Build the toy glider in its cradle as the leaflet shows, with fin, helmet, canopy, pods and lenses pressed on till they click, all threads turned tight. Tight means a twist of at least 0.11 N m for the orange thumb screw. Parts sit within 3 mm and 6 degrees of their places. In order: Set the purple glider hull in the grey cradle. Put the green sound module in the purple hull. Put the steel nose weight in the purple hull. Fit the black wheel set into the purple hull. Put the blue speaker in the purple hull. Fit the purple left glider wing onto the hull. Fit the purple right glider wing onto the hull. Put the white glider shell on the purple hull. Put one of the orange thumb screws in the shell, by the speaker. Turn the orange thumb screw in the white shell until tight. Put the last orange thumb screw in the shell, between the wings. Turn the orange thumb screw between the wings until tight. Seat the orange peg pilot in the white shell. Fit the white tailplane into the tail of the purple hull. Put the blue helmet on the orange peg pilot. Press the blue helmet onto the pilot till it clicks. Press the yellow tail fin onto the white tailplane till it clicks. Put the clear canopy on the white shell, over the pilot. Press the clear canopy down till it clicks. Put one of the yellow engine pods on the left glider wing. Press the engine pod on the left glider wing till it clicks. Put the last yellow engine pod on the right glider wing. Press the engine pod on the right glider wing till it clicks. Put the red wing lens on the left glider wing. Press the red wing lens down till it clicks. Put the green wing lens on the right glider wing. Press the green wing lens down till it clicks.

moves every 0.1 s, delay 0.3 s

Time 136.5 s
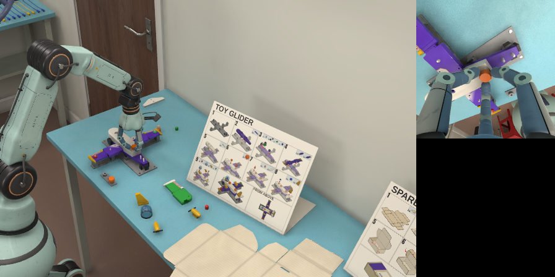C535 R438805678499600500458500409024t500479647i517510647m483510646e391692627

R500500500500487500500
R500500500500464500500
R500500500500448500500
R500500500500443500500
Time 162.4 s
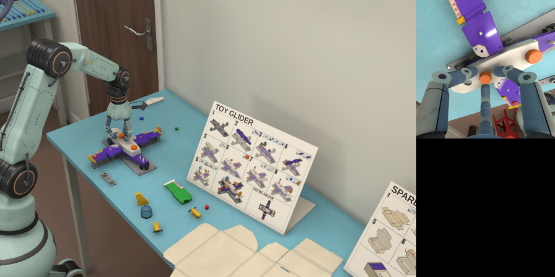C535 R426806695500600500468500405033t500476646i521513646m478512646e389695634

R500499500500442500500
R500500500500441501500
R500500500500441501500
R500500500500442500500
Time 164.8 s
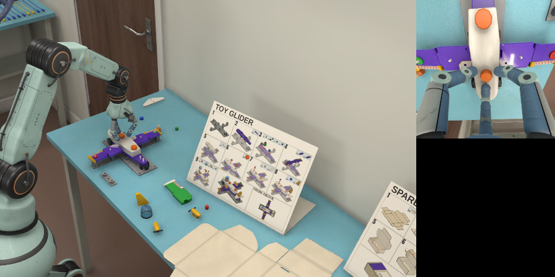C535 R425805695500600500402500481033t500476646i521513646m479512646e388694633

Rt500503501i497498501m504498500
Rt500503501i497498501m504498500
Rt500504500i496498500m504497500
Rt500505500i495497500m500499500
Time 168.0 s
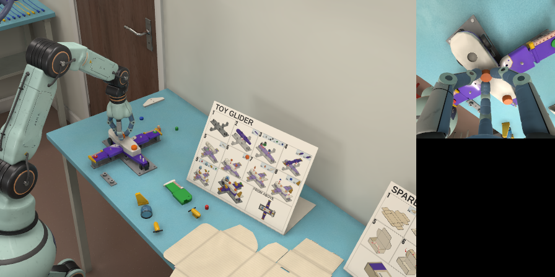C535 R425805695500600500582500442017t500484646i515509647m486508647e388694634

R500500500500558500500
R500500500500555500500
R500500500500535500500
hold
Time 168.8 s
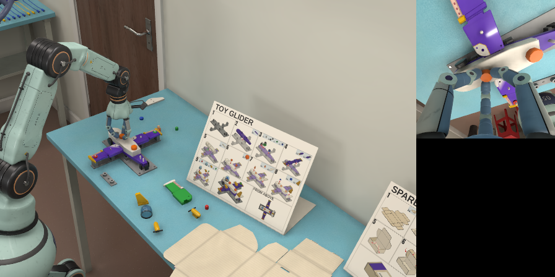C535 R425805695500600500466500406017t500484646i515509647m486508647e388694634

Rt500502499i496498498m504498498
Rt500499500i501500500m499501500
Rt500497500i503502500m497502500
Rt500495500i504503500m496503500
Rt500493500i505503499m494504500
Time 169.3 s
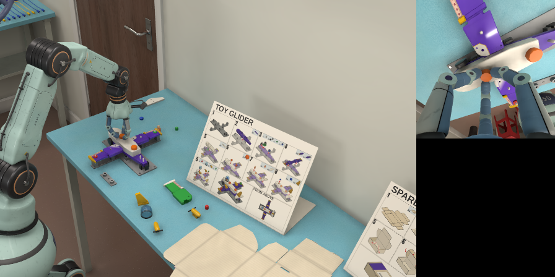C535 R425805695500600500466500406019t500483646i516509647m485508647e388694634

Rt500495500i503502500m495502500
Rt500498500i501501500m497501500
R500500500500496500500m499500500
R500500500500475500500
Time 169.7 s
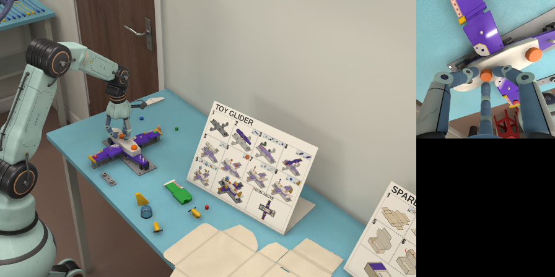C535 R425805695500600500466500406029t500478646i520511647m481511647e388694634

R500500500500453500500
R500500500500443501500
R500500500500442501500
R500501499500442500500
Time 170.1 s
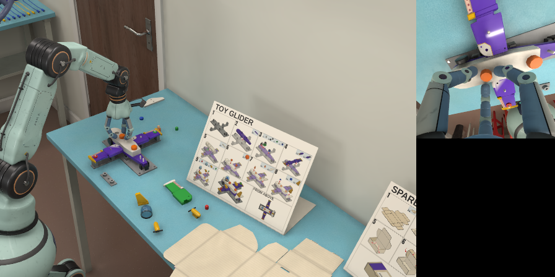C535 R425805695500600500492500400033t500476646i521512647m479512647e388694634

R500501499500442500500
R500500500500441500500
R500500501500441500500
R500500500500441500500
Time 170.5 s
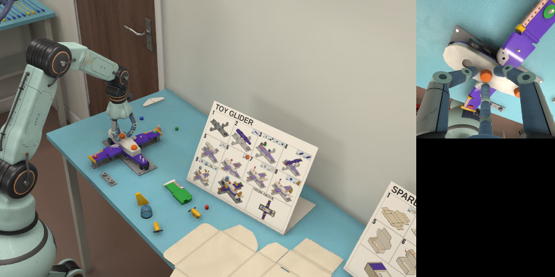C535 R425805695500600500571500430033t500476646i521512647m479512647e388694634

R500500500500442500500
R500500500500442500500
R500500500500442500500
R500500500500441500500
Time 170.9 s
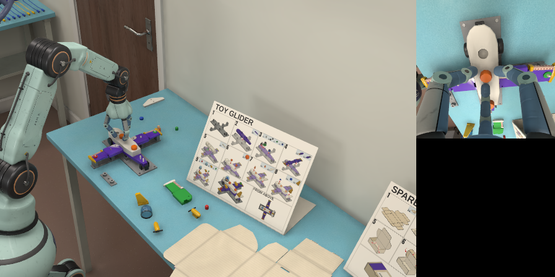C535 R425805695500600500599500512033t500476646i521512647m479512647e388694634

R500499500500441500500
R500499500500441500500
R500500500499442500500
R500501500499442500500
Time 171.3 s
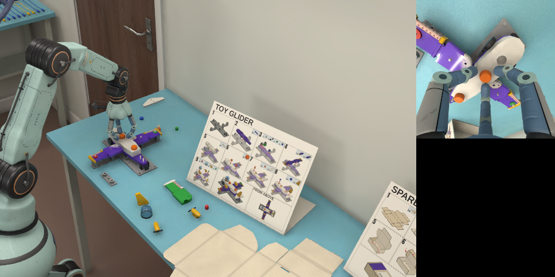C535 R425805695500600500554499584033t500476646i521512647m479512647e388694634

R500500500500441500500
R500500500500441500500
R500500500500441500500
R500500500500441500500
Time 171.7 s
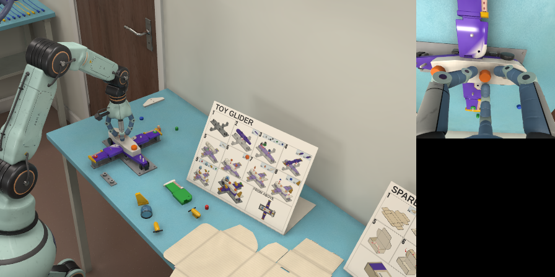C535 R425805695500600500480500598033t500476646i521512647m479512647e388694634

R500500500500442500500
R500500500500441500500
R500500500500441500500
R500500500500442500500
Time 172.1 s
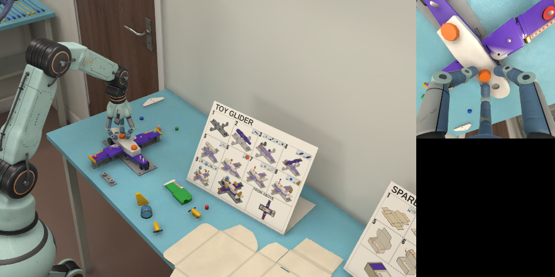C535 R425805695500600500411500546033t500476646i521512647m479512647e388694633

R500500500500446500500t500504500i495497500m505497500
R500500500500466500500
R500500500500488500500t500504501i495497500m505497500
Rt500504501i495497500m505497500
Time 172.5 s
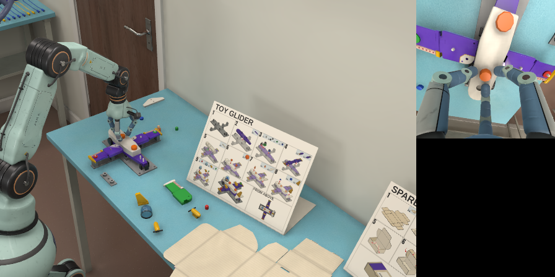C535 R425805695500600500413500450033t500476646i521512647m479512647e388694634

Rt500505500i495497500m505497500
Ri500500499m505497499
Rt500504498i495497497m504498498
Rt500508496i490494494m509495495
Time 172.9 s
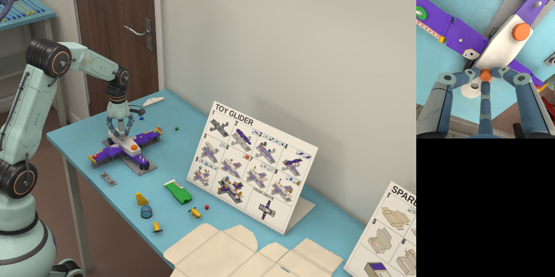C535 R425805695500600500425500434022t500481647i516510647m484509647e388694634

Rt500509496i487492494m510494494
Ri488493494
R500500500500504500500i489493495
R500500500500525500500
R500500500500547500500
R500500500500556500500
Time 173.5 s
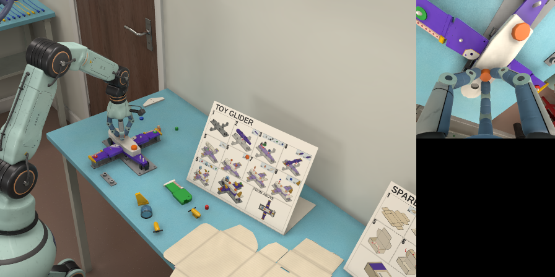C535 R425805695500600500424500435018t500482647i515509647m486508647e388694634

R500500500500558500500t500510495i487493493m511493493
R500500500500558500500t500511495i485492493m513492493
R500500500500558500500t500512494i485491492m513492492
R500500500500560500500
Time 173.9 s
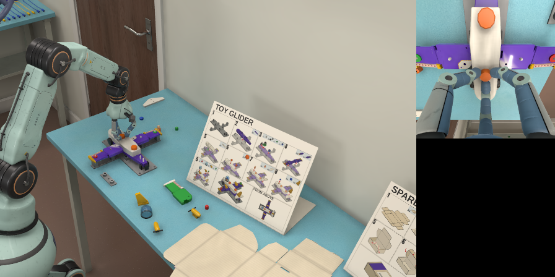C535 R425805695500600500400500498018t500482647i515509647m487508647e388694634

R500500500500559500500
R500500500500559500500
R500500500500558500500
R500500500500559500500
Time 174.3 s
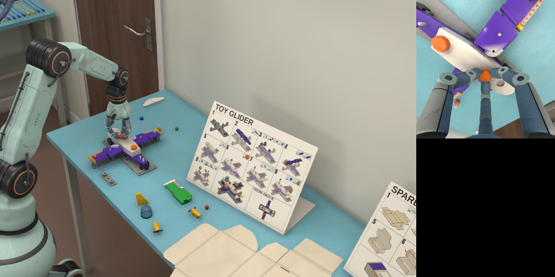C535 R425805695500600500435500576017t500483647i515509647m487508646e388694634

R500500500500559500500
R499500500500559500500
R499499501500559500500
R499499501500559500500
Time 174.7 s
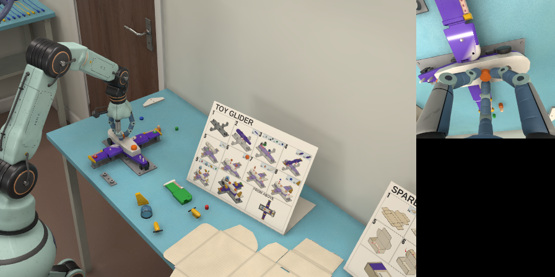C535 R425805695500600500518500598017t500483647i515508647m487508646e388694634

R500500501500558500500
R500500500500559500500
R499500500501559500500
R499500501501559500500
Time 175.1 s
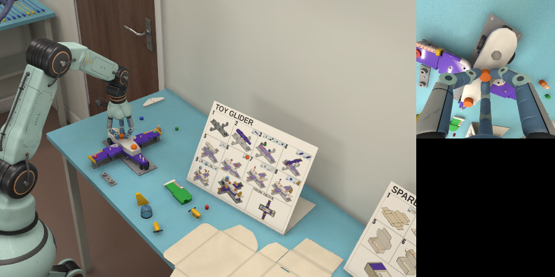C535 R425805695500600500588500548017t500483647i514509647m486508646e388694634

R500500501500559500500
R500500501500559500500
R499500501500558500500
R499500500500559500500
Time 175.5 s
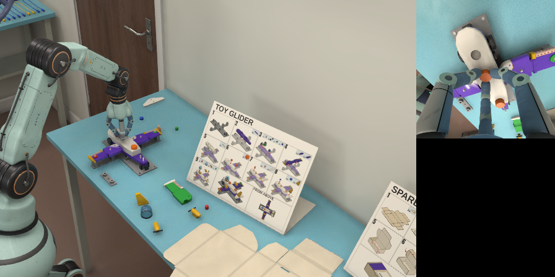C535 R425805695500600500592500462017t500483646i514509647m486508646e388694634

R500500501500559500500
R500500501500559499500
R500500500500555499500
R500499500500534500500
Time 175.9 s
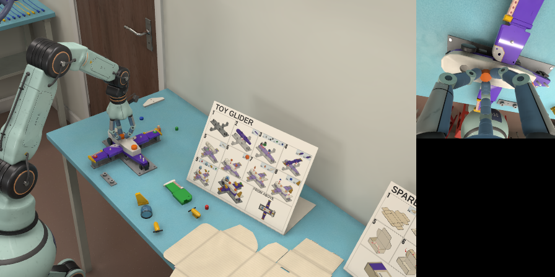C535 R425805695500600500529500404017t500483646i515509647m486508646e388694634

hold
R500500500500502500500t500509496i488492493m511492494
Rt500507497i490493495m509493495
hold
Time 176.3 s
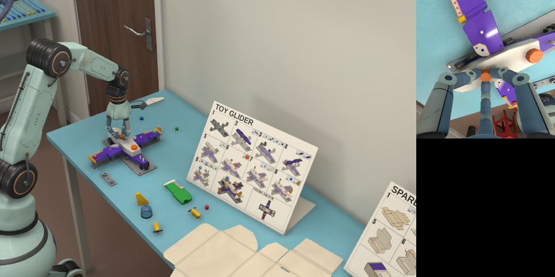C535 R425805695500600500468500405017t500483646i515509647m486508646e388694634

Rt500506498i492495496m507495497
Rt500502499i497498499m503499499
Rt500499500i501501500m499501500
Rt500497500i503502500m497502500
Rt500495500i504502500m496502500
Rt500494499i506503499m494503499
Rt500497500i504502500m495503500
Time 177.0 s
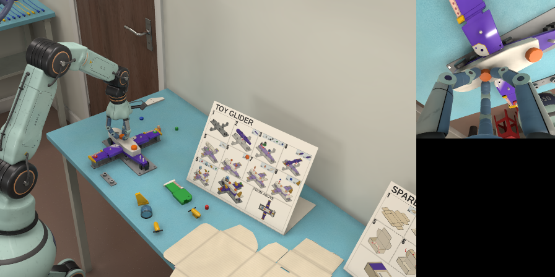C535 R425805695500600500466500406020t500481647i516509647m485509647e388694634

Ri502501500m497502500
R500500500500496500500
R500500500500475500500
R500500500500453500500
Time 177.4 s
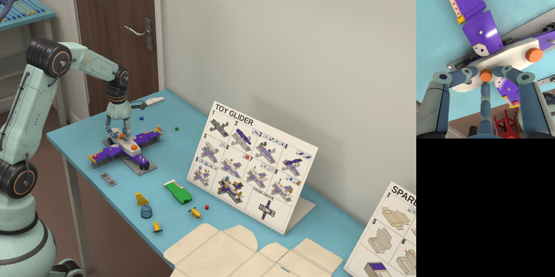C535 R425805695500600500466500406030t500476646i520512647m481511646e388694634

R500500500500444500500
R500500500500442500500
R500500500500442500500
R500500500500442500500
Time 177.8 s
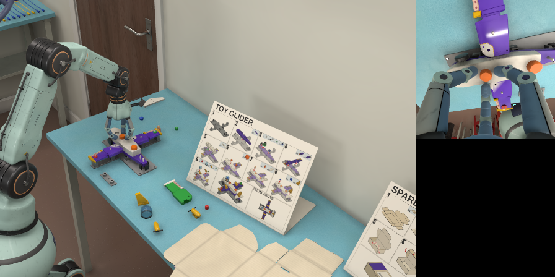C535 R425805695500600500502500400033t500476647i521512647m479512646e388694634

R500500500500442500500
R500500500500442501500
R500499500499441501500
R500500500500441500500
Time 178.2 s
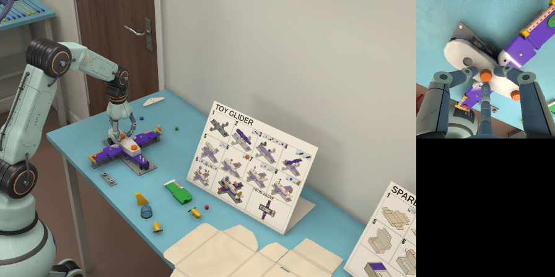C535 R425805695500600500579500438033t500476647i521512647m479512646e388694634

R500500500500441500500
R500500500500441500500
R500500501500441500500
R500500500500442500500
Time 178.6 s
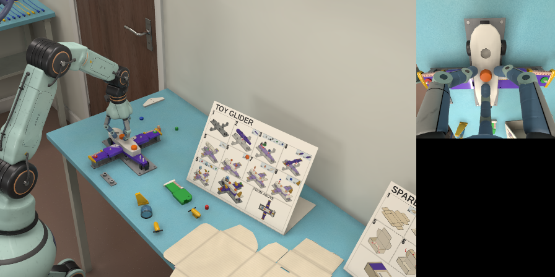C535 R425805695500600500598500522033t500476647i521512647m479512646e388694634

R500500500500441500500
R500500500500441500500
R500500500500441500500
R500500500500442500500
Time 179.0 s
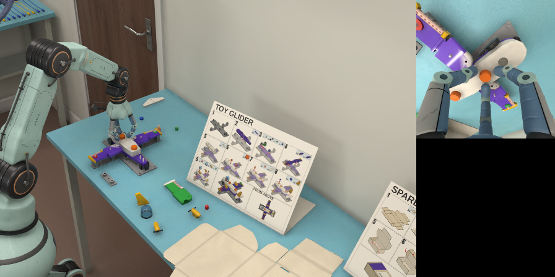C535 R425805695500600500545500590033t500476647i521512647m479512646e388694634

R500500500500441500500
R500500500500441500500
R500500500500442500500
R500500500500442500500
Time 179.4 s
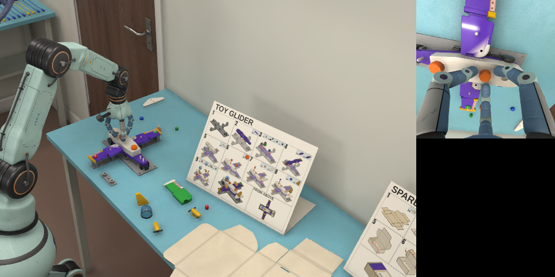C535 R425805695500600501459500591033t500476647i521512647m479512646e388694634

R500500500500441500500
R500500500500441500500
R500500500500441499500
R500500500500445499500t500506500i495497500m504498500
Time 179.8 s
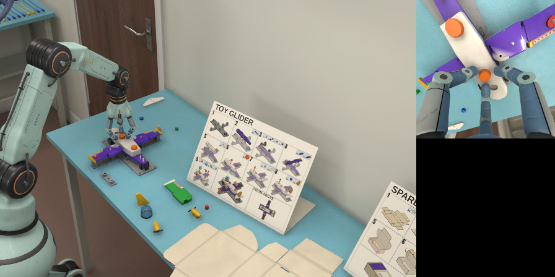C535 R425805695500600500403499526033t500476647i521512647m479512646e388694634

R500500500500467500500
R500500500500489500500t500506500i495497500m504497500
R500500500500498500500t500506500i495497500m504497500
Rt500501500i495497500m504497500
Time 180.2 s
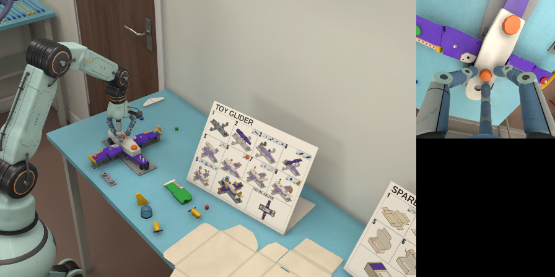C535 R425805695500600500413500450032t500476647i521512647m479512646e388694634

Rt500500499i499499499m504498500
Rt500502499i497498499m501500500
Rt500512495i487493493m510495494
Rt500518492i479488488m517490489
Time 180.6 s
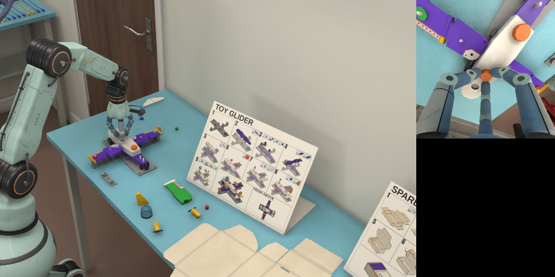C535 R425805695500600500425500434020t500482648i516510648m484509647e388694634

Rt500518492i478487487m518490489
R500500500500504500500
R500501500500524500500t500517491i478486486m518489489
R500501500500546500500t500519490i476485484m520488487
R499502500500556500500t500521488i473483481m522487484
